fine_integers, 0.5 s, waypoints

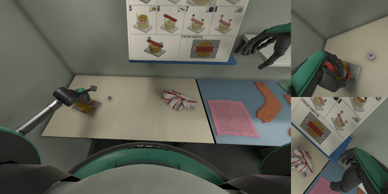R 418 -378 1194, 0 1 -100, 98 18 0, 65, tips 15 7 124, 21 86 126, 4 86 125, -13 87 122, -28 89 109. L 393 362 894, 0 -1 -100, -87 -50 0, 30, tips 15 -24 124, 24 -70 125, 7 -69 126, -10 -41 65, -21 -40 58. Base. Head 2 55. Camera 78 3 1430, 55 2 -83, 4 -100 0
41811,-37814,119358,-20136,-24065,-137,6460,1487,671,12417,2086,8629,12554,379,8632,12544,-1276,8686,12173,-2766,8872,10939,39264,36210,89363,27112,-15755,117,3017,1524,-2421,12411,2358,-6952,12538,668,-6923,12557,-965,-4058,6531,-2133,-3966,5850,0,0,0,380,9675

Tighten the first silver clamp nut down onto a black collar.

41943,-37836,119356,-20131,-24061,-137,6459,1527,720,12429,2079,8581,12554,383,8601,12507,-1295,8737,12168,-2755,8877,10961,39347,36082,89379,30618,-6965,54,3112,1515,-2440,12407,2357,-6958,12536,669,-6906,12554,-967,-4057,6480,-2133,-3866,5950,-37,-27,-2,384,9676
